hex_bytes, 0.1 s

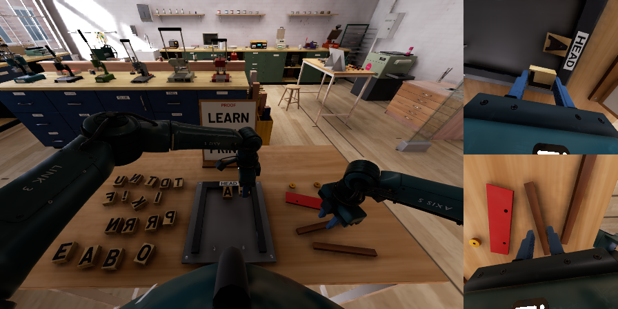R 304 480 244, 0 100 0, 21 0 -98, 27. L 46 456 353, 0 100 -1, -2 1 100, 48. Base. Head 0 40. Camera 533, 0 64 77, 100 0 0

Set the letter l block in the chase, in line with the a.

800800800800800800C207D980383B8008008009DA800800800800800
